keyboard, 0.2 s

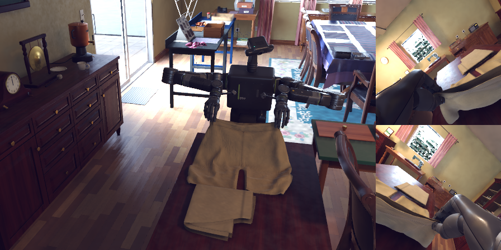R 143 818 1746, -10 87 -49, -19 -50 -85, 0, tips 15 38 125, 21 50 126, 3 48 125, -13 47 122, -28 49 109. L 471 819 1674, -10 87 -49, 18 50 85, 0, tips 16 -40 125, 22 -53 126, 6 -51 128, -12 -47 122, -28 -49 110. Base. Camera 1026, 0 44 90, 100 0 0

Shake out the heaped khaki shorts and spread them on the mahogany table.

R> a1 s3 L> a1 s2 B -1 0 0.0
